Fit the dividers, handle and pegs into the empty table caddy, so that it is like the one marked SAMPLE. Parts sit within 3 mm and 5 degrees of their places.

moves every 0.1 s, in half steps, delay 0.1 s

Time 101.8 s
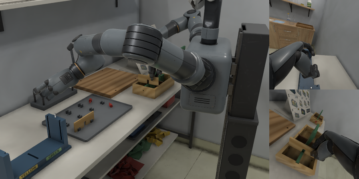C524 R527647630492599512557494582000t516537623i524553625m506554625r486543557e580569650 L417605487429564528536500593018t517478608i526430609m506456575r487460567e505545429

R498504503
R500504500500498503500
R502506501504496505500
R502508501504498505500
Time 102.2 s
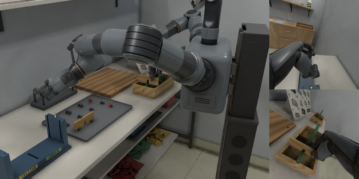C524 R528648630491599513556495582000t516537623i524553625m506554625r486543557e581569650 L417605487429564528536500593018t517478608i526430609m506456575r487460567e505545429

R503510500504500505500
R501510498502500504500
R501512498500500503500
R502510497500500503500
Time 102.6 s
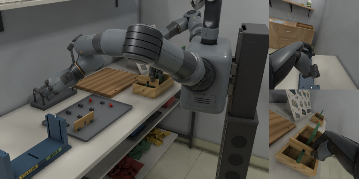C524 R528650630488598515557495582000t516537623i524553625m506554625r486543557e581569650 L417606487429564528536500593018t517478608i526430609m506456575r487460567e505545429

R502510497
R504510498502500501500
R501510498
R500510500
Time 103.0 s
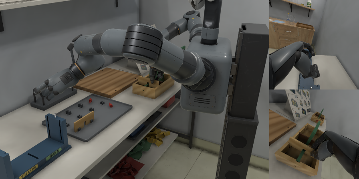C524 R528652630487598516557494582000t516537623i524554625m506554625r486543557e580570650 L417605487429564528536500593018t517478608i526430609m506456575r487460567e505545429

R500510500 L500500500
R500510500
R500510500
R500510500
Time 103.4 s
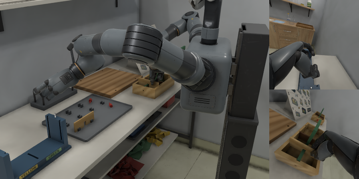C524 R528655630487598516557494582000t516537623i524554625m506554625r486543557e579571650 L417605487429564528536500593018t517478608i526430609m506456575r487460567e505545429

R500512497499500502500
R498514499
R499500502500500500500t505526489m500489494
hold
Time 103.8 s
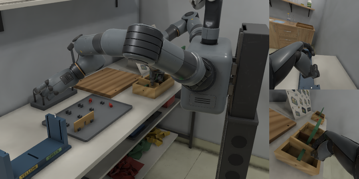C524 R529655630486598516557495582000t517537623i524554625m506554625r486543557e579572650 L417605487428564528536500593018t517478608i526430609m506456575r487460567e505545429

hold
hold
hold
hold
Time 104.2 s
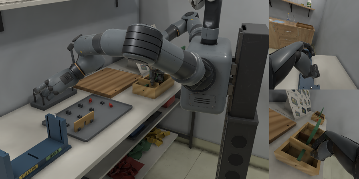C524 R528655630486598516557494582000t517537623i524554625m506554625r486543557e579572650 L417605487429564528536500593018t517478608i526430609m506456575r487460567e505545429

R498502499498500499500
R498498499498500496500
R497494500496500495500
R499490502497500493500
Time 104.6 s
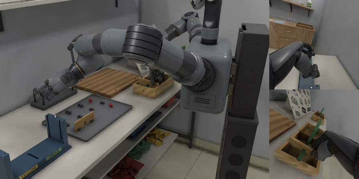C524 R528655630489598515557494582000t517537623i524554625m506554625r486543557e579571650 L417605487429564528536500593018t517478608i526430609m506456575r487460567e505545429

R500488500497500493500
R500496500
R500506500
R500510500
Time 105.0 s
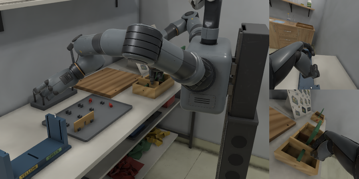C524 R528654630491599513557494582000t517537623i524554625m506554625r486543557e578571650 L417605487429564528536500593018t517478608i526430609m506456575r487460567e505545429

R500510500
R501510498
R500514500
R500516500
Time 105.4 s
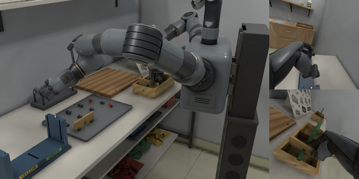C524 R528655630491599514557494582000t517538623i524554625m506554625r486543557e578572650 L417605487428564528536500593018t517478608i526430609m506456575r487460567e505545429

R499500502
hold
hold
hold
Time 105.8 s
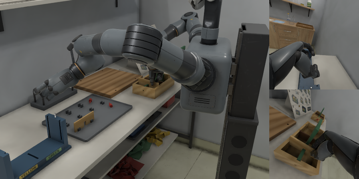C524 R528655630491599513557494582000t517537623i524554625m506554625r486543557e578572650 L417606487429564528536500593018t517478608i526430609m506456575r487460567e505545429

hold
hold
R500500500
R499496502500500497500
R499492502496500495500
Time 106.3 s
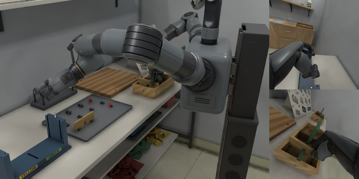C524 R528655630492599513557494582000t517537623i524554625m506554625r486543557e578572650 L417605487429564528536500593018t517478608i526430609m506456575r487460567e505545429

R499492502496500495500
R499496502
R500504500
R500508500
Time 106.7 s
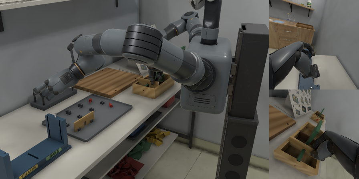C524 R528654630494599511557494582000t517537623i524554625m506554625r486543557e578572650 L417605487429564528536500593018t517478608i526430609m506456575r487460567e505545429

R500510500
R500510500
R501510498
R501512498
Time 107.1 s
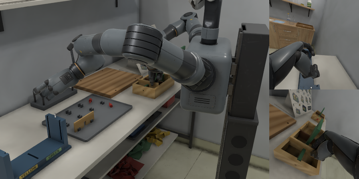C524 R528656630494599512557494582000t517537623i524554625m506554625r486543557e577573650 L417605487429564528536500593018t517478608i526430609m506456575r487460567e505545429

R501512498
R501510498
R500510500
R500512500
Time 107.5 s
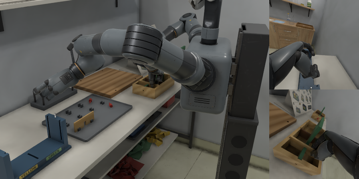C524 R528658630494599512557494582000t517537623i524554625m506554625r486543557e576574650 L417605487429564528536500593018t517478608i526430609m506456575r487460567e505545429

R500512500
R501510498
R501508498
R500506500
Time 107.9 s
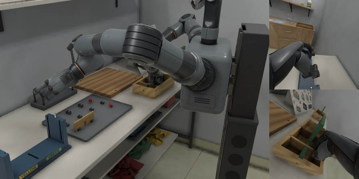C524 R528661630494599512557493582000t517537623i524554625m506554625r486543557e575575651 L417605487429564528536500593018t517478608i526430609m506456575r487460567e505545429

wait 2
R500502500t504522491i499484493m500490495
Rt501509497i499493497m500496498
Rt500499500i500501500m500501500
Rt500499500
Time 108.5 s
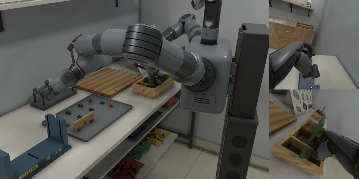C524 R528661630494599512557493582001t517537623i524554625m506554625r486543557e575575651 L417606487429564528536500593018t517478608i526430609m506456575r487460567e505545429

Rt500498500i500502500m500502500
Rt500498500i500502500m500502500
Rt500496500i500505500m500505500
Rt500491500i501512500m500510500r500498504
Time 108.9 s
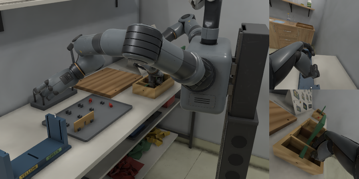C524 R528661630494599512557494582006t517534623i524557625m506557625r486543557e575575651 L417606487429564528536500593018t517478608i526430609m506456575r487460567e505545429

Rt500493500i501509499r500499505
Rt500496500r500499505
Rm500502500r500499506
R500494500
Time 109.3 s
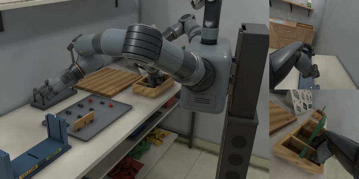C524 R528661630494599512557494582023t517527623i525566624m506566625r487542562e575575651 L417605487429564528536500593018t517478608i526430609m506456575r487460567e505545429

R500486500r500499504
R501472498
R504456498
R502436497
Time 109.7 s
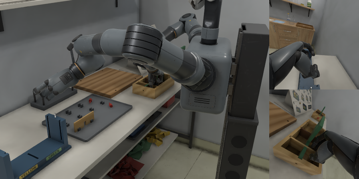C524 R528657630494599512557494582023t517527623i525566624m506566625r487541566e578572650 L417606487429564528536500593018t517478608i526430609m506456575r487460567e505545429

R498422496503498500500
R493422490503492500500
R481430482500488500500
R468452469500482500500
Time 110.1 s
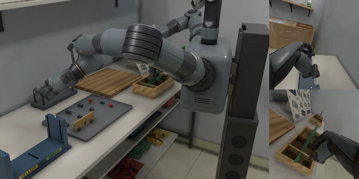C524 R527640628493599512553494584023t517527623i525566624m506566625r487541566e582567649 L417605487428564528536500593018t517478608i526430609m506456575r487460567e505545429

R455476456500474500500
R445496446499470502500
R440508440499466502500e422510496
R439514437499464502500e419510489
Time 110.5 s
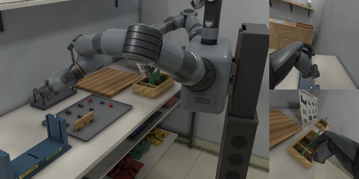C524 R517636618491599509536494593023t517527623i525566624m506566625r487541566e568569649 L417605487429564528536500593018t517478608i526430609m506456575r487460567e505545429

R439516437498464503500e424502482
R439514437498464503500e429496479
R438512438499464502500e431500475
R440514440499464502500
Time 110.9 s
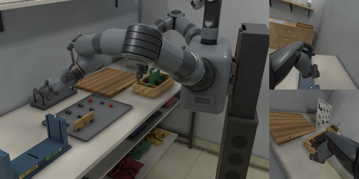C524 R503639604487599506509496599023t517527623i525566624m506566625r487541566e551569644 L417605487428564528536500593018t517478608i526430609m506456575r487460567e505545429

R441514438498464503500
R439514437496464502500
R438514438497464500500
R438514438499462502500
